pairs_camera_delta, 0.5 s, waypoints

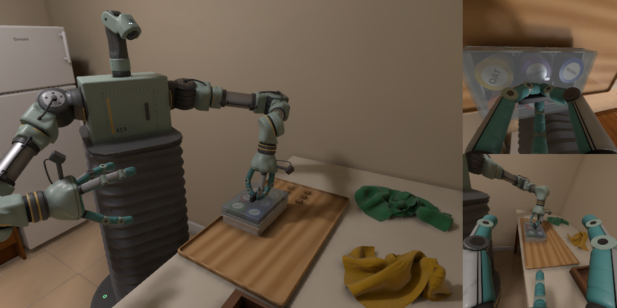R -252 74 675, 78 -18 61, 59 53 -61, 142, tips 0 -82 147, 71 41 147, -71 41 147. L 92 140 989, -15 97 20, -4 20 -98, 5, tips 0 6 145, 5 -2 144, -17 -11 145. Base. Camera 1384, -1 -93 -37

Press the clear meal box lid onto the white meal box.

R: position x=+2 y=+0 z=+0 rotation rx=+0.1 ry=+0.0 rz=+0.1 | L: position x=+1 y=-4 z=-1 rotation rx=+0.3 ry=+0.1 rz=-0.1 grip=+17 thumb thumb_x=+0 thumb_y=-22 thumb_z=-15 index index_x=-28 index_y=+15 index_z=-24 middle middle_x=+30 middle_y=+18 middle_z=-21 | base forward=+0 left=+0 turn_left=+0.0
